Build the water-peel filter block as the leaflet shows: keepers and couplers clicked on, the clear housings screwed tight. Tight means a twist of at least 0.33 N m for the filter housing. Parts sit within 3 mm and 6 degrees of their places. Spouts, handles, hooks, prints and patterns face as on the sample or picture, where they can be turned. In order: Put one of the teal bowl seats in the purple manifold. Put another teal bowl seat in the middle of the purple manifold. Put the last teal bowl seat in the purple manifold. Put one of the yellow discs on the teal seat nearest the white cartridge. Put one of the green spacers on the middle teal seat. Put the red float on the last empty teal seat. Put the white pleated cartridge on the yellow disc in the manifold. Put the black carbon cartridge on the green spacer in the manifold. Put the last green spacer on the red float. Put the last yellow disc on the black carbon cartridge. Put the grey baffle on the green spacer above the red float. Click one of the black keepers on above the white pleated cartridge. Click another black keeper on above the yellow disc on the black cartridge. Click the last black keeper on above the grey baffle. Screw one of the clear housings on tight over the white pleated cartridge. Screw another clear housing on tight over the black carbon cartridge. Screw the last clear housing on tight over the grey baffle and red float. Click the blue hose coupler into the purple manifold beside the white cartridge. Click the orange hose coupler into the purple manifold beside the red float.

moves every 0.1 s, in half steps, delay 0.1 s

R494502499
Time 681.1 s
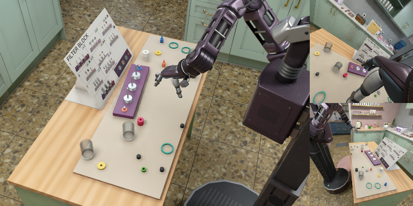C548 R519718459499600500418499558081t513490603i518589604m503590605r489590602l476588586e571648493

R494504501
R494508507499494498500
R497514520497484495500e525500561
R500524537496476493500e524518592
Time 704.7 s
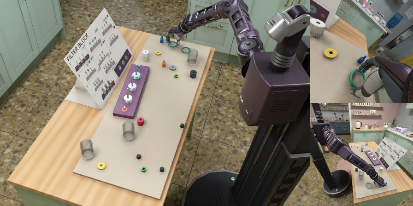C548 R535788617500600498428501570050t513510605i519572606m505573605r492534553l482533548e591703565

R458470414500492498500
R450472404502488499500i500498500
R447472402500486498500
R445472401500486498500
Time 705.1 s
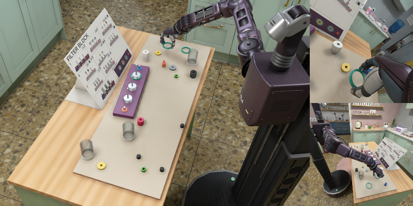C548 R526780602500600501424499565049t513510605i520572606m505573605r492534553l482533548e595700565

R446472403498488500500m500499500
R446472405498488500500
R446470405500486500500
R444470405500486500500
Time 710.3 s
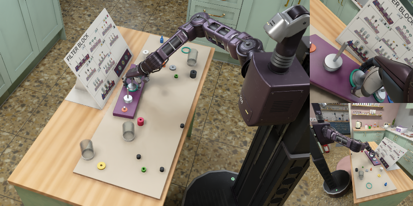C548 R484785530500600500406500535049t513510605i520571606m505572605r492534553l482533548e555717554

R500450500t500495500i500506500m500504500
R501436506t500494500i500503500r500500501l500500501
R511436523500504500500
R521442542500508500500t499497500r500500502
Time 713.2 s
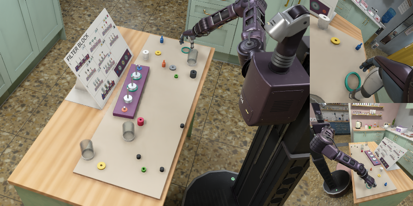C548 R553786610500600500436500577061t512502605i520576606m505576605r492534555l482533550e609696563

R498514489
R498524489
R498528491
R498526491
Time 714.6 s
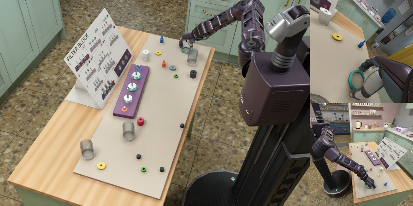C548 R552791610500600501436500577056t513505605i520573606m505575605r492534555l482533550e607701564

Rt500504500i500496500
Rt500504500i500496500m500499500
Rt500504500
Rt500504500i500496500
Rt500504500
Rt500504500
Rt500504500i500496500
Rt500504500i500501500
hold
Rt500504500
Rm500499500
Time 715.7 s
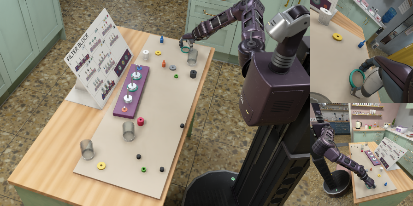C548 R553791610500600500436500577052t512509605i520572606m505576605r492534555l482533550e607700564

Rt500504500
Rt500502500i500499500
R498506491r500500499l500500499
R494498490r500500498
R489488485498498500500
R474476478500496500500m500499500
R460468470500494500500i500499500l501500499
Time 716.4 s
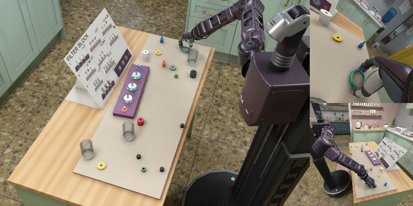C548 R551790609500600500436501576051t512510605i520572605m505575605r492534554l482533549e607699564

R436470458498490500500
R420474449499486498500t500502500
R411474440500484498500e468504505
R412472437500484500500
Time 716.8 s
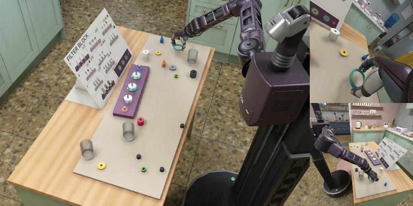C548 R539782603501600500430501572050t512510605i520572605m505574605r492534553l482533548e602696564

R413470433500484500500i500498500m500499500
R416472429500484500500
R417472423500482500500
R421470422500484500500
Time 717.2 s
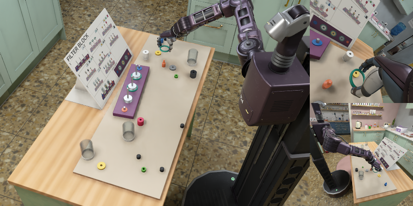C548 R521775590500600500422500563050t512510605i520572605m505573605r492534553l482533548e595698565

R424470419500484500500
R431470416500484500500
R434470413500482500500
R436472411498482500500
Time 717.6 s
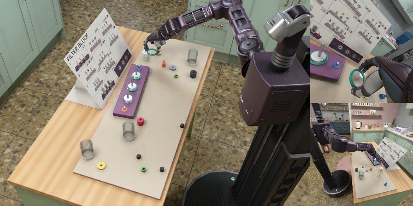C548 R505768574500600501415500553049t512510605i520572605m505573605r492534553l482533548e585702565

R440476406498484500500
R442484403500484500500
R445492399500482500500t501502500
R450500396500482500500
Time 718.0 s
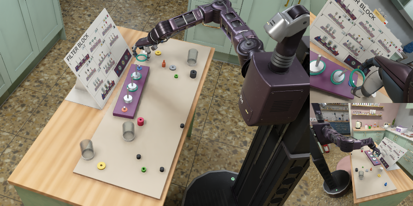C548 R493762554500600500409500542049t512510605i520572605m505573605r492534553l482533548e574706563

R457502394500482500500
R461504393500482500500e468504488
R469504396500484500500
R474504400500484500500
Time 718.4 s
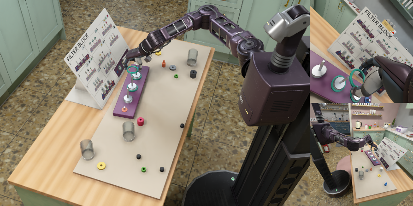C548 R483762532500600500405500530049t513510605i520572605m505573605r492534553l482533548e560710558

R481508414500486500500t500502500
R485510431500488500500
R490512453500492500500
R494512472
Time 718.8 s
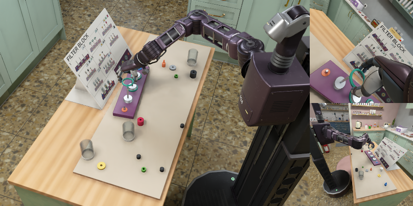C548 R480763514500600501402499520049t513511605i520572605m505573605r492534553l482533548e549713551

R495508487
hold
hold
hold
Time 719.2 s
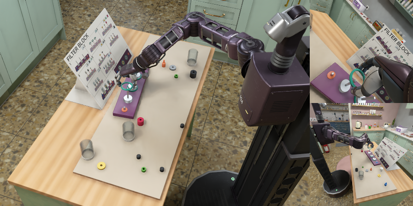C548 R479764510500600500402499518049t513511605i520572605m505573605r492534553l482533548e547714550

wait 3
R500510498500498498500
R505518497
R503524497
R499528498
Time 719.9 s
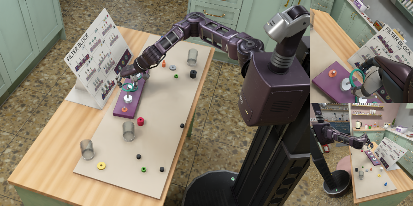C548 R480766510500600501402500517049t513511605i520572605m505573605r492534553l482533548e548714550

R497538497
R497548497
R497554497
R497552497
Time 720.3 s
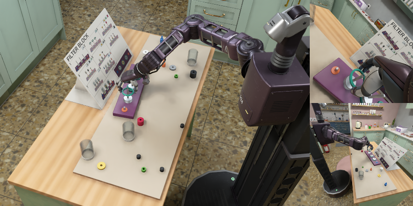C548 R480774510500600501402500517049t513511605i520572605m505573605r492534553l482533548e547717549

R499542498
R498534500
R496528499
R497526497
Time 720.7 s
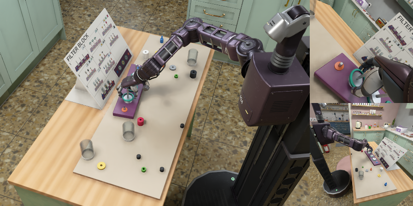C548 R480782510500600501402500517049t513511605i520572605m505573605r492534553l482533548e547720548

R497520497
R497514497
R499510498
hold
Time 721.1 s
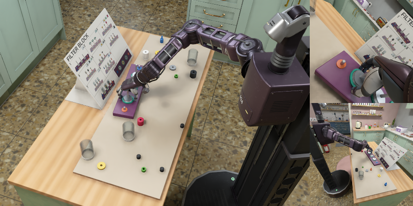C548 R480785510500600501402500517049t513511605i520572605m505573605r492534553l482533548e547722548

hold
hold
R497502497t500501500i500499500
R497498497t500499500i500500501
R497486497t500498500i500502500m500502500
